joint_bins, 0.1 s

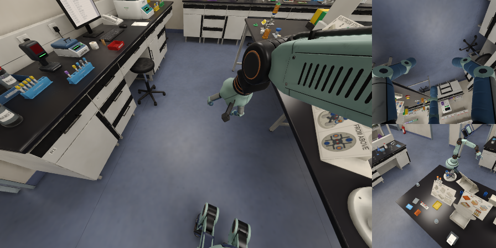R joints -32 -5 106 -12 40 -21, 440 239 214, 44 22 -87, 44 80 42, 81, tips 0 -48 147, 42 25 146, -42 24 147. Torso joints 128. Base. Head 23 53. Camera 57 240 549, 55 23 -80, 39 -92 0

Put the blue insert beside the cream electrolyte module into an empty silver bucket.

128 128 128 128 128 128 146 128 128 128 128 128 128 128 128 128 128 145 133 124 128 128
